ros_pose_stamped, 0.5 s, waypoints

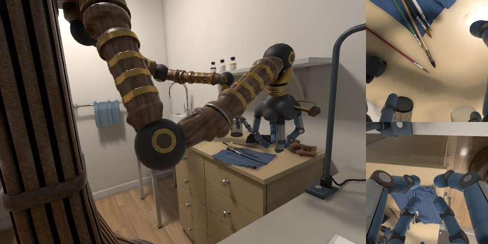R 575 -403 284, 21 14 -97, -69 72 -5, 40, tips 0 -30 179, 30 0 179, 0 30 178, -30 0 179. L 720 -9 241, 0 0 -100, -99 -17 0, 184, tips 0 100 179, 145 0 158, 0 -103 179, -146 0 157. Base. Camera 0 -781 494, 48 86 -18, 86 -50 -7
right_pose: {position: {x: 0.5748, y: -0.4034, z: 0.2842}, orientation: {x: -0.371, y: 0.920, z: 0.025, w: 0.125}}
right_gripper: {position: 0.0402}
right_thumb: {thumb_x: 0.0000, thumb_y: -0.0297, thumb_z: 0.1790}
right_index: {index_x: 0.0299, index_y: -0.0003, index_z: 0.1788}
right_middle: {middle_x: 0.0004, middle_y: 0.0302, middle_z: 0.1784}
right_ring: {ring_x: -0.0299, ring_y: -0.0002, ring_z: 0.1787}
left_pose: {position: {x: 0.7204, y: -0.0088, z: 0.2410}, orientation: {x: -0.765, y: 0.644, z: 0.001, w: 0.002}}
left_gripper: {position: 0.1840}
left_thumb: {thumb_x: 0.0000, thumb_y: 0.1004, thumb_z: 0.1790}
left_index: {index_x: 0.1454, index_y: 0.0000, index_z: 0.1579}
left_middle: {middle_x: 0.0003, middle_y: -0.1033, middle_z: 0.1792}
left_ring: {ring_x: -0.1461, ring_y: -0.0004, ring_z: 0.1571}
base: {forward: 0.0000, left: 0.0000, turn_left: 0.000}

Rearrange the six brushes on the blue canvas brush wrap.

right_pose: {position: {x: 0.5749, y: -0.4036, z: 0.2841}, orientation: {x: -0.371, y: 0.920, z: 0.025, w: 0.125}}
right_gripper: {position: 0.0401}
right_thumb: {thumb_x: 0.0000, thumb_y: -0.0304, thumb_z: 0.1788}
right_index: {index_x: 0.0298, index_y: -0.0003, index_z: 0.1788}
right_middle: {middle_x: 0.0004, middle_y: 0.0300, middle_z: 0.1784}
right_ring: {ring_x: -0.0301, ring_y: -0.0002, ring_z: 0.1785}
left_pose: {position: {x: 0.7296, y: -0.0144, z: 0.2394}, orientation: {x: -0.771, y: 0.637, z: 0.000, w: 0.004}}
left_gripper: {position: 0.1520}
left_thumb: {thumb_x: 0.0000, thumb_y: 0.0883, thumb_z: 0.1790}
left_index: {index_x: 0.1452, index_y: 0.0000, index_z: 0.1581}
left_middle: {middle_x: 0.0003, middle_y: -0.0807, middle_z: 0.1789}
left_ring: {ring_x: -0.1462, ring_y: -0.0004, ring_z: 0.1569}
base: {forward: 0.0002, left: -0.0001, turn_left: 0.000}
